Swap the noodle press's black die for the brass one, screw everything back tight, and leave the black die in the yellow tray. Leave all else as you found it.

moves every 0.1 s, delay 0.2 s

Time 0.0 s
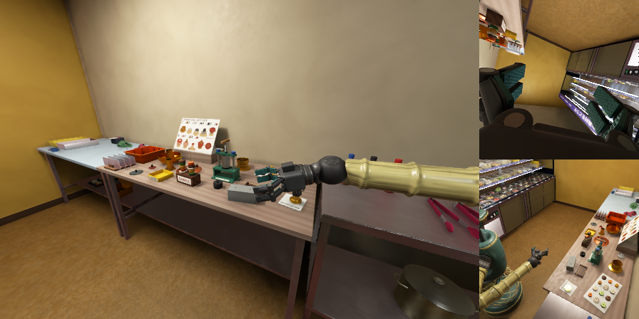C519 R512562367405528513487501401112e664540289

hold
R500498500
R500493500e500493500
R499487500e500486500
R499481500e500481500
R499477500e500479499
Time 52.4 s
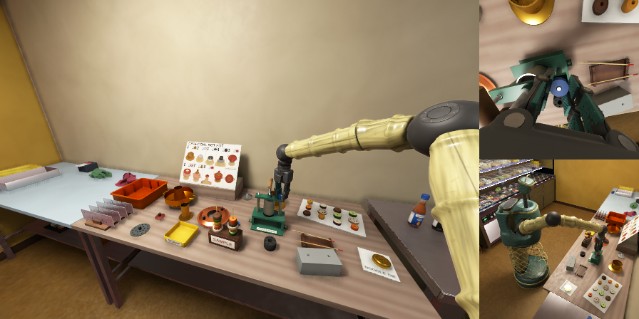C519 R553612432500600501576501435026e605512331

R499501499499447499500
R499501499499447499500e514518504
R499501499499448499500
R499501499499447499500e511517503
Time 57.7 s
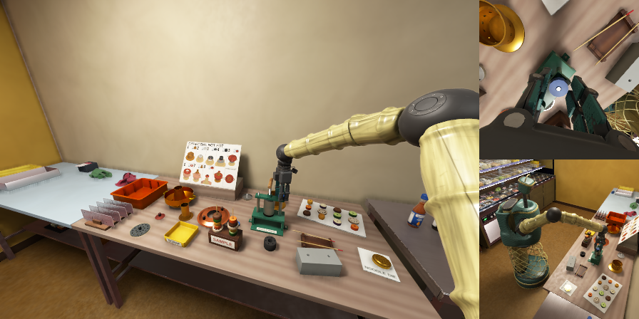C519 R553612432500600500503500400038e596506330

R500499500500548500481
R500499500500525500500
hold
R499500499500500500500
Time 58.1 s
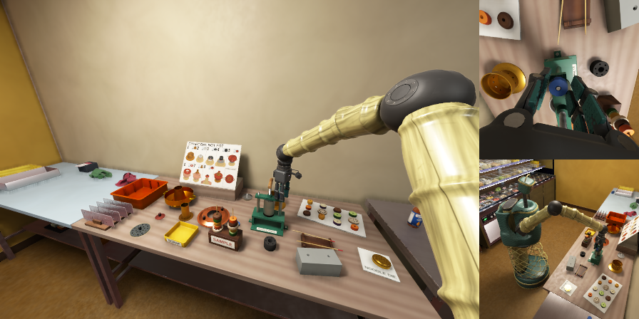C519 R553612432500600500430500429038e583499329

R499500499500491499500e507503500
R499500499500469499500
R499500499500450500500e530514502
R499500499500443500500
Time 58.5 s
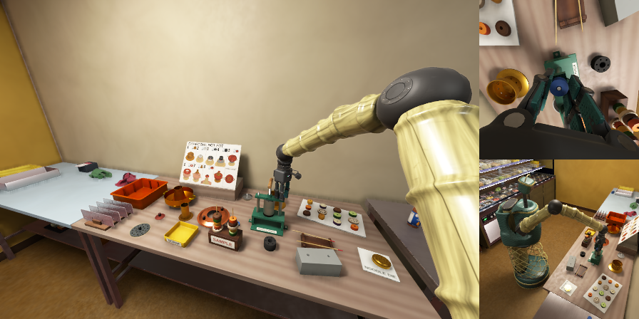C519 R553612432500600500429500429028e584499329

R499500499499443500500e531518503
R499500499499443500500
R499500499499442500500e528521504
R499500499499442500500
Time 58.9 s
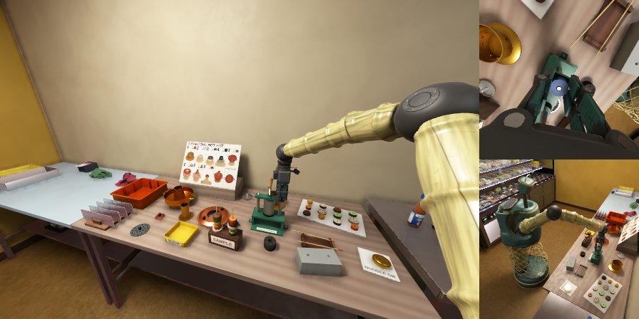C519 R553612432500600500501500400028e596505330

R499500499499443500500e523521504
R499500499499445500500
R499500499498445500500e518521505
R499500499498445499500
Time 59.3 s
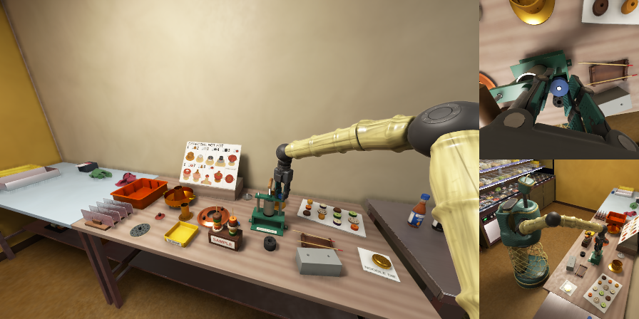C519 R553612432500600501577500437028e607513331

R499500499499446499500e513518504
R499500499499446499500
R499500499499446499500e511517504
R499500499499448499500
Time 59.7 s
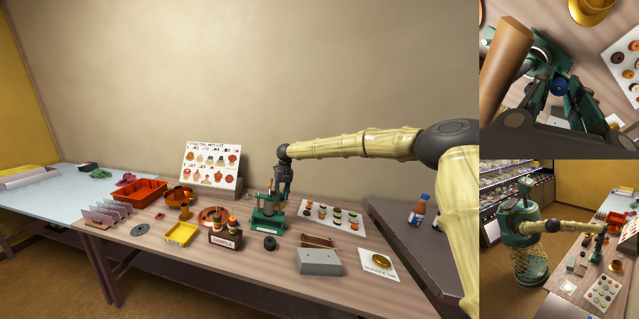C519 R553612432499600501599501514028e614521332

R499500499499449499500e508515504
R499500499500449499500
R499500499500448499500e508514503
R499500499500448499500
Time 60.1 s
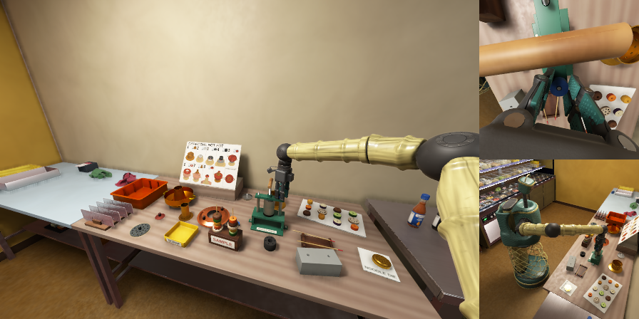C519 R553612432499600500558501582028e619528334

R499500499500449499500e506513502
R499500499500449499500
R499500499500449499500e506512502
R499500499500449499500
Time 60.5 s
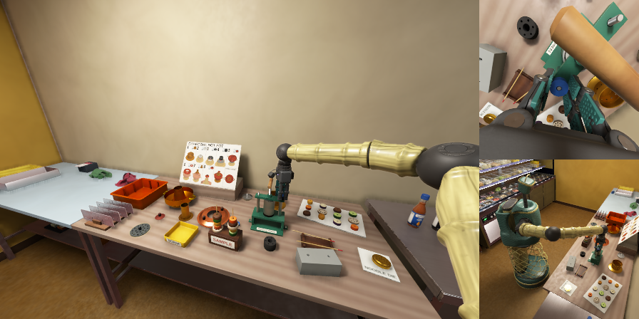C519 R553611432500600500482500598028e622534335

R499499499499449499500e504511502
R499499499499449499500
R499499499499449499500
R499499499499448499500e503510503
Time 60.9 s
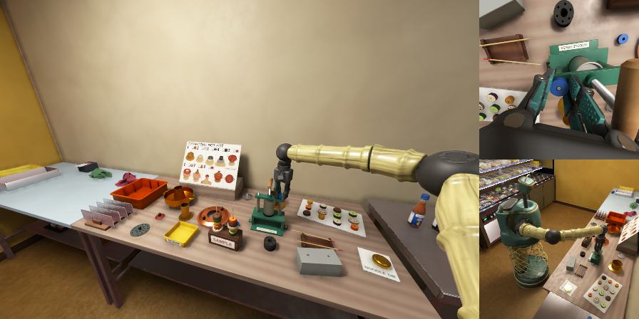C519 R553611432500600500418500557028e625539336

R499499499499449499500
R499499499499449499510e501509503
R499499499499463499500
R499499499499483499500
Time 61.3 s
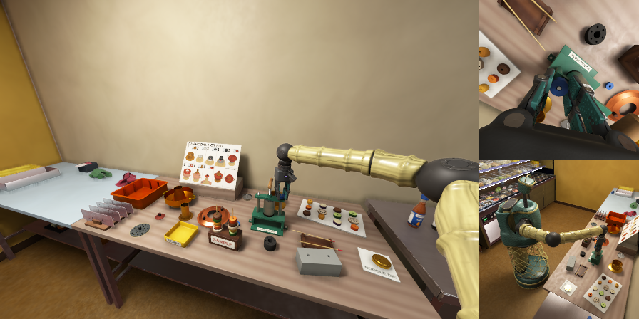C519 R553611432499600501402499481028e626544336

R500499500500496499500
hold
hold
hold
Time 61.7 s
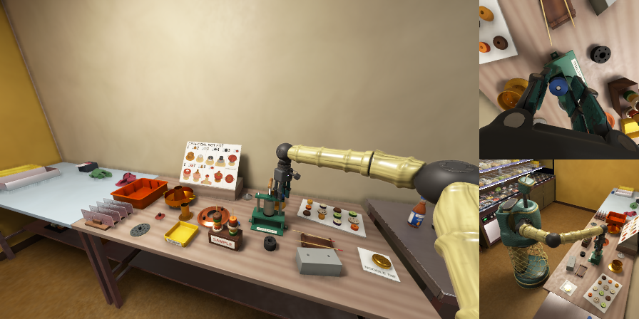C519 R553611432500600500414500449038e627545337

R499500499500504500500
R499500499500522500500e499498500
R499499500500541500500
R499499500501549500500e497492499
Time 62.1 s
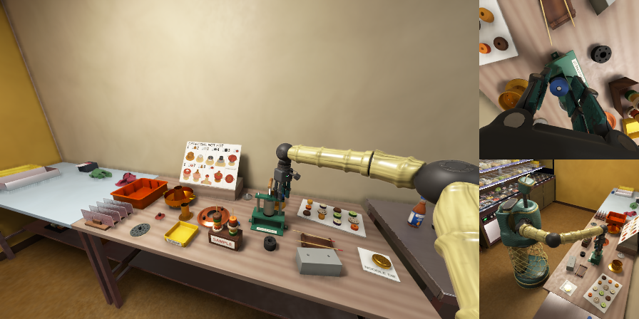C519 R553611432500600500412500452038e626545337

R499499499501551500500
R500500499501552500500e497491498
R500499500501551500500
R499499500500551500500e496490498
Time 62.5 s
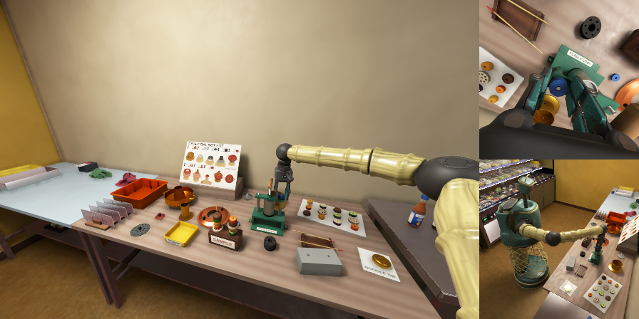C519 R553611432500600500402500519038e625541336

R500499500500551500500
R499500500501552500500e495489498
R499499500501552500500
R500500499500551500500e495489497
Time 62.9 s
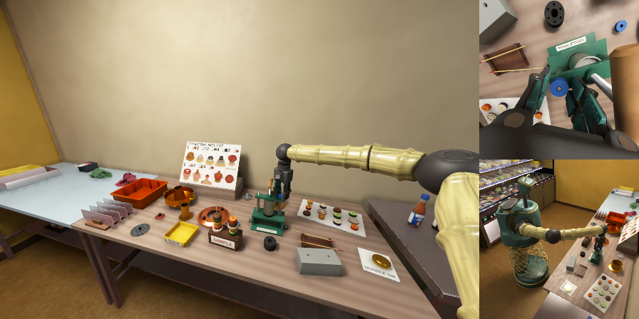C519 R553611432500600500444500583038e623537336

R500499500501551500500
R499500500501551500500e494488497
R499499499501551500500
R500499499500551500500e492487498
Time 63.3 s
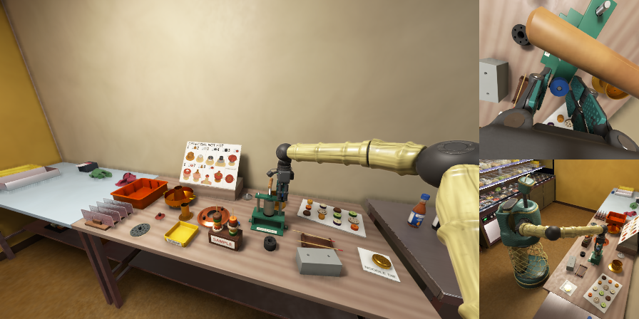C519 R553611432500600500520500598038e620531335

R500499500500552501500
R499500500501553501500e491486497
R499500500501553500500
R499499500500553500500e487484497
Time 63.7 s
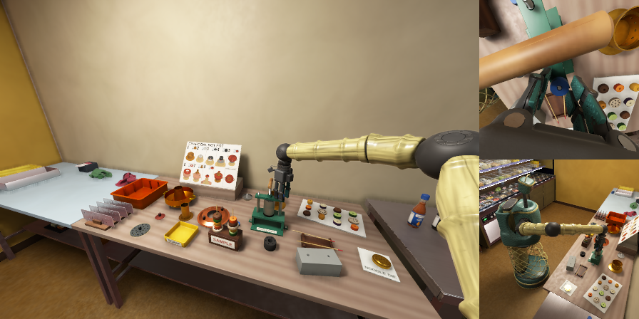C519 R553612432500600500584500554038e617526334

R499498500500553500500
R500499499500553500500e485483497
R499499499501554500500
R500499500501554500500e483483497
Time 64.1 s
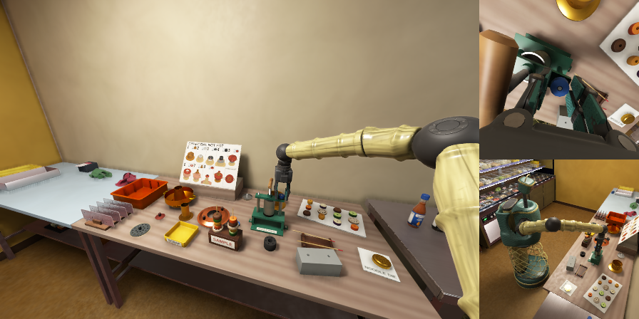C519 R553612432500600500597500475038e611518332

R499499500500554500500
R500500500500555500500e478483497
R499500499501556500500
R499499499501556500500e475482496
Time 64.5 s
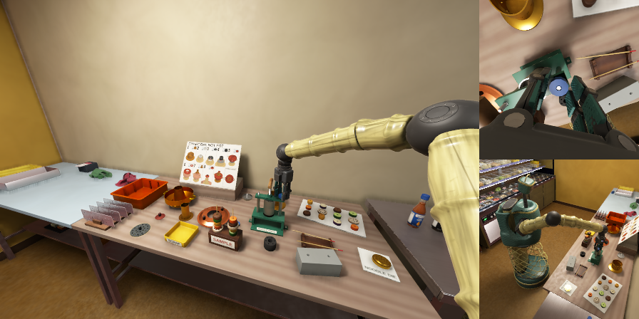C519 R553612432500600500547500412038e603510331

R499498499500556500500
R500499500500556500500e470484497
R499499500501548500481
R500500500501527500500
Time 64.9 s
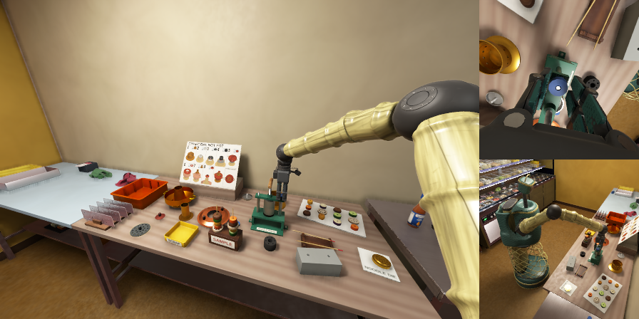C519 R553612432500600500463500407038e591502330

R500499500
hold
R499499499500492500500
R499499499499471500500e520509502
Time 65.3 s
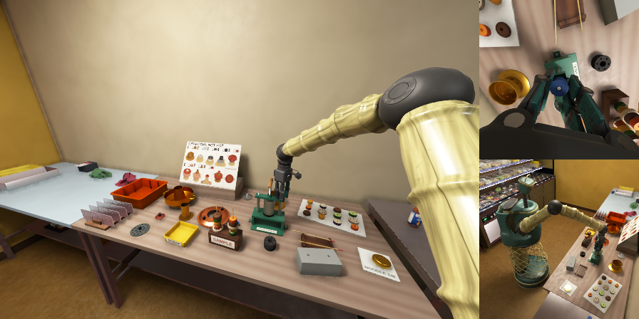C519 R553612432500600500425500433027e583498329

R499500499499452500500
R499500499499444500500e532518503
R499500499499442500500
R499500499499443500500e529520504
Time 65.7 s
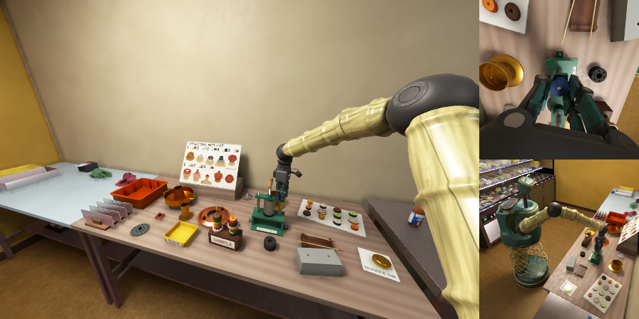C519 R553612432500600500457500410027e590502329

R499500499499444500500
R499500499499444500500e524521504
R499500499499445499500
R499500499499446499500e519520505
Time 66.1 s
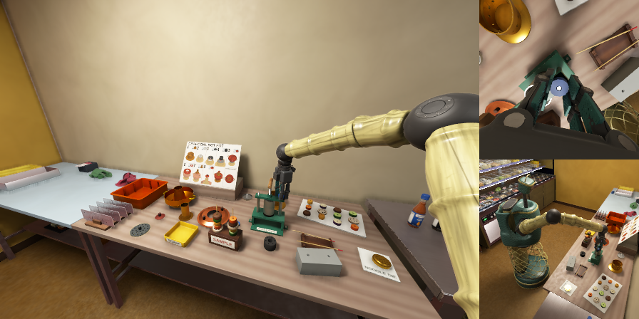C519 R553612432500600501541501409027e602510330

R499500499499446499500
R499500499499446499500e514519505
R499500499499445499500
R499500499499446498500e511517505
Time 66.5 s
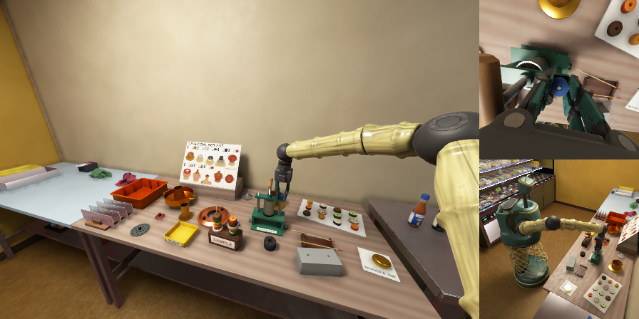C519 R553611432499600501595501469027e611518332

R499500499499446498500
R499500499499447499500e508515504
R499500499500448499504
R499500499500449499500e508514503
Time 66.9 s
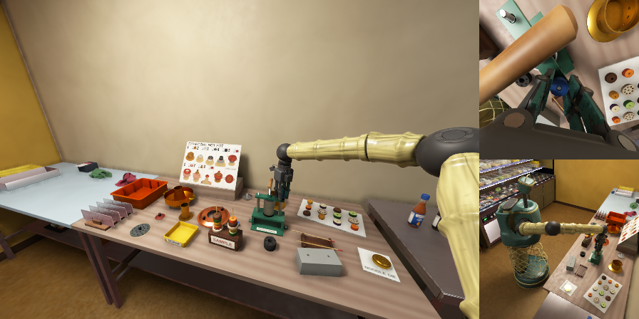C519 R553611432499600500587500549027e617525333

R499500499500449499500
R499500499500449499500e507514503
R499500499499449499500
R499500499499448499500e505513503
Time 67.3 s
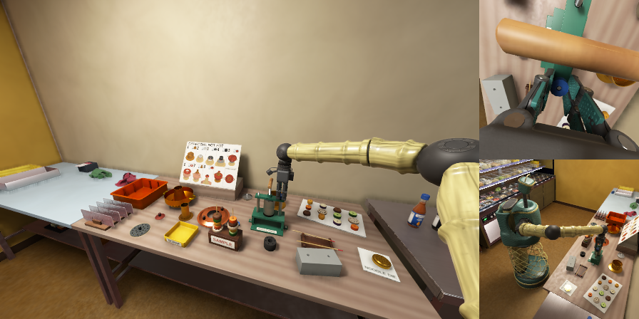C519 R553611432499600500525500597027e621531334

R499500499499449499500
R499500499499449499500e505511502
R499500499499448499500
R500500499499449499500e503511503
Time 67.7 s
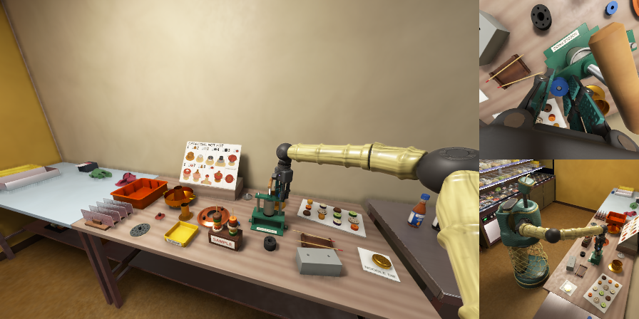C519 R553611432500600500450500586027e623537335

R500500499499449499500
R499500499499449499500e502510503
R499500499499449499500
R499499499499449499500e501509503
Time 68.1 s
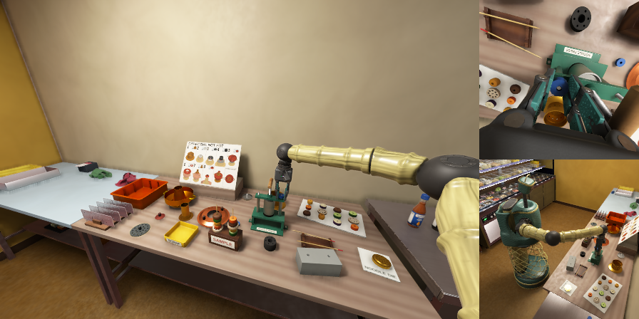C519 R553611432499600501403499525027e626541336

R499499499499459498511
R499500499500479499500
R499499500
hold
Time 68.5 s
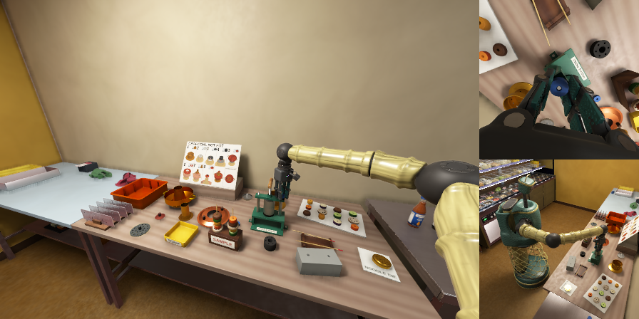C519 R553611432500600500413500451038e627545336

R500500500
hold
hold
R499499500500522500500e498498501
